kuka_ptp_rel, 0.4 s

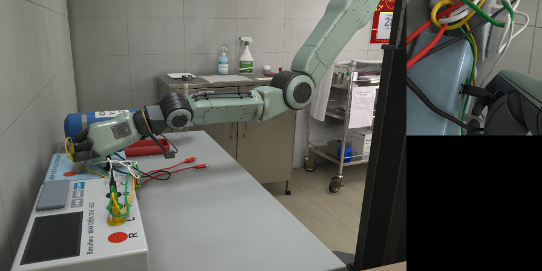R joints -14 32 60 -30 -23 -38, 886 116 79, 70 -54 -46, 64 77 8, 0, tips 22 41 130, 24 67 131, 8 53 78, -14 51 69. Torso joints 631. Base. Camera 716 999 385, -15 -95 -29, -99 15 0

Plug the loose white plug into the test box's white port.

PTP_REL {A1 0.01, A2 0.01, A3 -0.06, A4 -0.04, A5 0.04, A6 0.05}
GRIP(11.2)
SET_thumb({thumb_x -0.2, thumb_y -7.1, thumb_z 1.1})
SET_index({index_x -1.2, index_y 10.6, index_z 0.3})
SET_middle({middle_x 0.0, middle_y -1.6, middle_z 7.6})
SET_ring({ring_x 0.1, ring_y -2.5, ring_z 6.8})
